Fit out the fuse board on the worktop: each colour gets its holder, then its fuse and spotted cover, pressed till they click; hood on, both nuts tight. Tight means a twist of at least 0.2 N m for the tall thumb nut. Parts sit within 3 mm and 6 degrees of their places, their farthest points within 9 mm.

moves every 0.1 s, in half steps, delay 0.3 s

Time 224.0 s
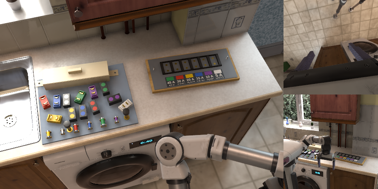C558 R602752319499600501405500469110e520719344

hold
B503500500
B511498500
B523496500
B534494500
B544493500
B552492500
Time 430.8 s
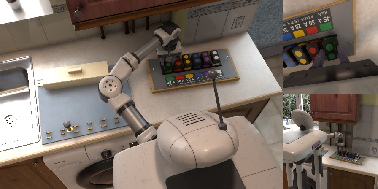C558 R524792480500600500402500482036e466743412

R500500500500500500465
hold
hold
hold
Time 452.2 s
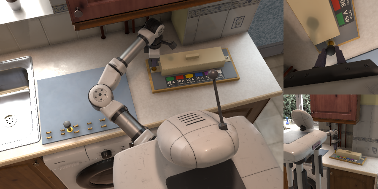C558 R508787477501600499480499402029e457747405

R496498501504538501500
R496498501504536501500
R496498501503540499500
R496498501503566499500
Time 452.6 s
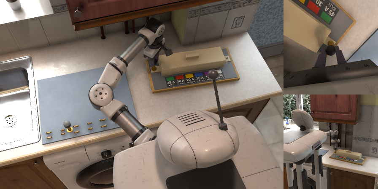C558 R508787477500600499442499419029e458744405

R496498499504596499500
R496498499504608499500
R496498501503602499500
R496498501501564498500
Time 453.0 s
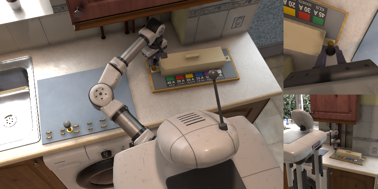C558 R508787477500600499418499442029e458746405

R496498499501524498500
hold
hold
R500498500500500500500
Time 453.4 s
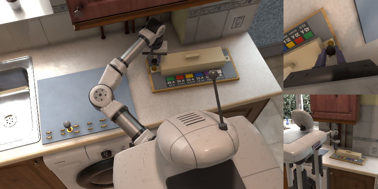C558 R508787477499600500400499507029e458748405

hold
hold
hold
R498498499501452498510e496466486
R496498499501404496507
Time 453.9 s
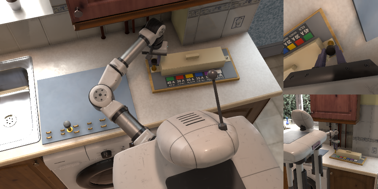C558 R508787477499600500400499509029e458748406

R496498499501388498500
R498498499499386497500
R498498499499386497500
R500500500501388498500
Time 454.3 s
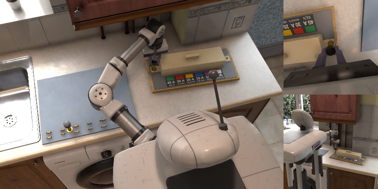C558 R508787477499600501406500465029e457743404

R500500500500388500500
R501500498498388499500e503490499
R502500501498390499500
R500500500500390500500
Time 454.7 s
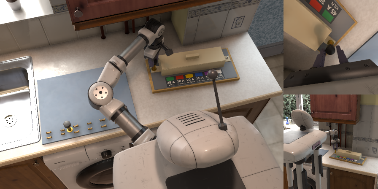C558 R508787477500600501464501407036e458739402

R500500500500388500500
R500500500500388500500
R500500500498388499500
R500500500498388499500e505486497
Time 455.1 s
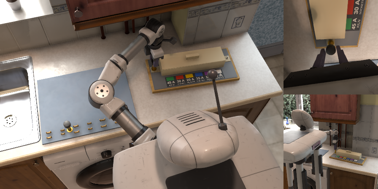C558 R508787477499600500545501411036e458735402

R500500500498388499500e497512503
R500500500500390500500
R500500500500390500500e503492499
R501498498497388501500e499506502
